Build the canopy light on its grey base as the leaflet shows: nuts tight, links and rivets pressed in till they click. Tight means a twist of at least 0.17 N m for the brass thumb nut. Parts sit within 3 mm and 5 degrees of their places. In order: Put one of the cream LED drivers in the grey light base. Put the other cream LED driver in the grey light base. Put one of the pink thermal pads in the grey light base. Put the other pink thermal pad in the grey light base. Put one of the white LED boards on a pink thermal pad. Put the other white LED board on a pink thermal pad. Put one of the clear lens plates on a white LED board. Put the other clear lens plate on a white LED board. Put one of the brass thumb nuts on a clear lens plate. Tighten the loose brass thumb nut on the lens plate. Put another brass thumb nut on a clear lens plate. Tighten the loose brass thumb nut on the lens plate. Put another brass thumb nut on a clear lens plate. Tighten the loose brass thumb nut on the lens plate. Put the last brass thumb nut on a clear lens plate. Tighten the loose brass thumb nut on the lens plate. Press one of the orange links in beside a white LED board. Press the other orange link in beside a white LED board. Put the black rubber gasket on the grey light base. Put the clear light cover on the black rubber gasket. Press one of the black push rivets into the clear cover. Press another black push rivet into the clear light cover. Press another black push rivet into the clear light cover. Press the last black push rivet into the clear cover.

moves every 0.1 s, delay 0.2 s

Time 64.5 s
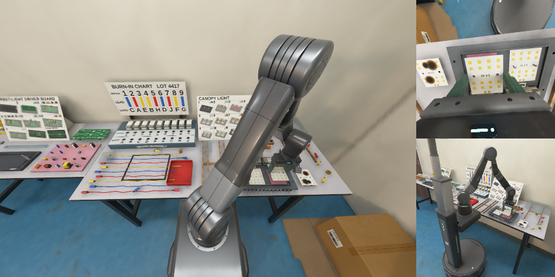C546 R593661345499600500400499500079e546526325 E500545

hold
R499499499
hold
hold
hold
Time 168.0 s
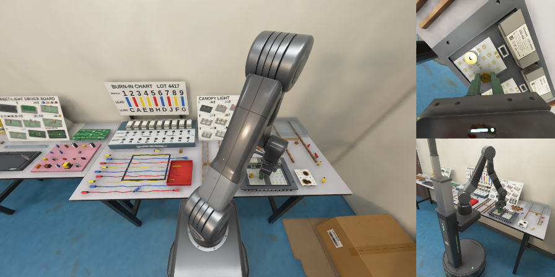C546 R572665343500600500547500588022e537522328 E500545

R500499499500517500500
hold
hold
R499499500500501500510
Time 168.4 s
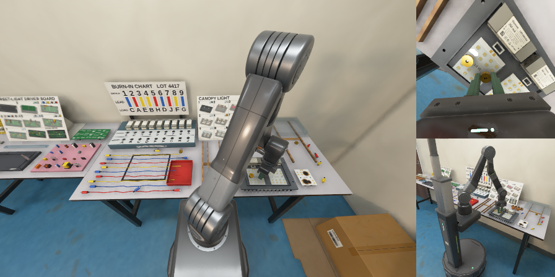C546 R572665343500600500564500577024e537522327 E500545

R499499500500501500508
hold
hold
hold
R499500499
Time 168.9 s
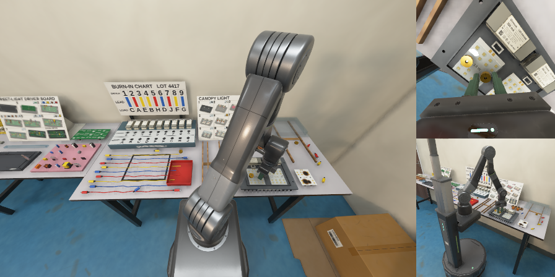C546 R572665344500600500565500576032e537522327 E500545

hold
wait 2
R499488500
R497476502500498499500
R486470511500493499500
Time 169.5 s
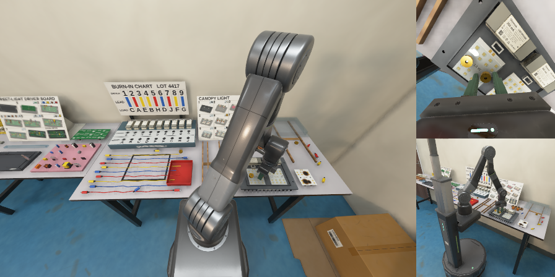C546 R572665343500600500565500576032e536521326 E500545

R476471520500488500500
R475481521500487500500
R479493518500488500500
R484499514500491501500
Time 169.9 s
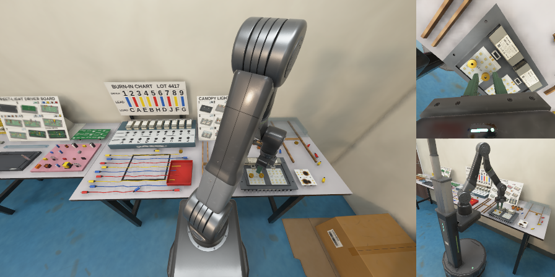C546 R566652350501600500555499584032e524515320 E500545

R485499512500492501503
R477499517500488500500
R466500524500483500500
R456500528500479500500
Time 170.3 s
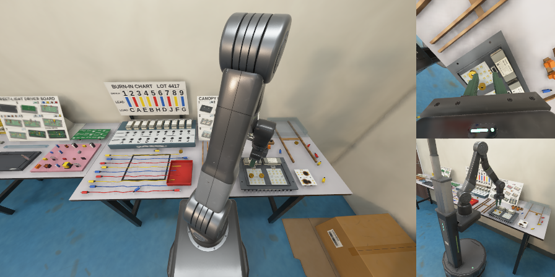C546 R558652356500600500541500591032e519515322 E500545

R450500528500476500500
R447500526500474501500
R445500524500475501500
R444500523501475501500
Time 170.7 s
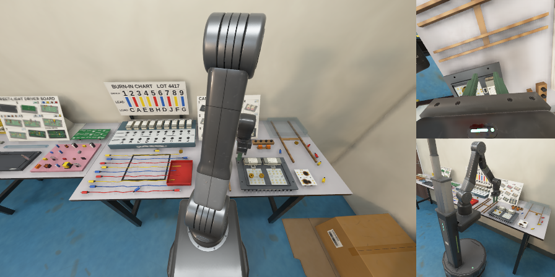C546 R538652369501600499509501600035e509516327 E500545

R444500521501475501500
R444500519500475501500
R444500518500475501500
R446500517500476501500
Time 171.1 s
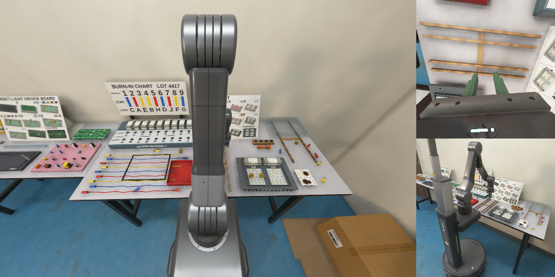C546 R513652378501600500470501595035e498517329 E500545

R451500513500479501500
R463500510500484501500
R475499507501489501500
R480500504500492501500
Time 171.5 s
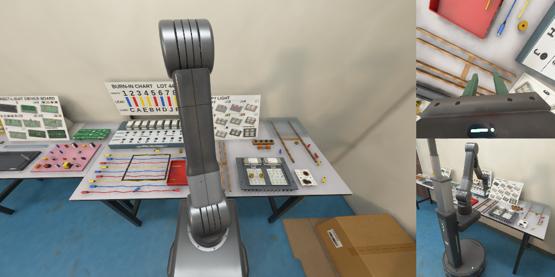C546 R491652385501600499440501580035e488519332 E500545

R479500504500491500500
R469501508500486500500
R457503511500482501500
R453509511500480501500
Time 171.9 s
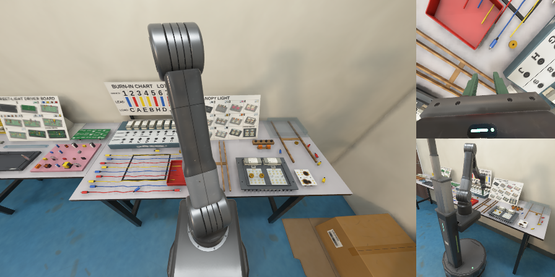C546 R480652388501600499428501570035e482520333 E500545

R456513510500481500500
R470516507500487500500
R485517503501493501500
R495511501
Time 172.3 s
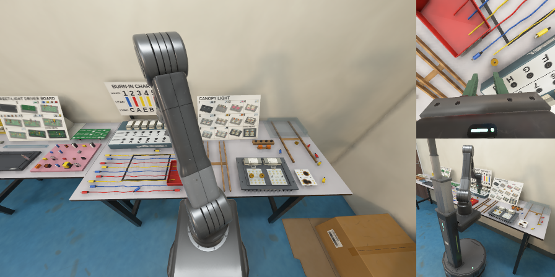C546 R461657393501600499411502546035e472526338 E500545

hold
hold
hold
hold
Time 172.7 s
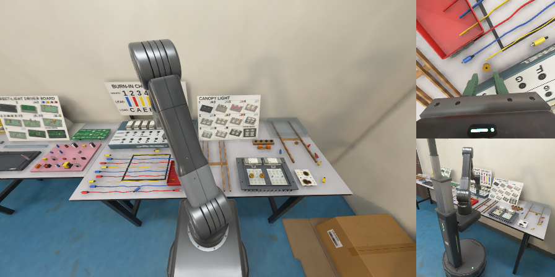C546 R459661394500600500410500543035e470528340 E500545

hold
R503500499
hold
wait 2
R499509499
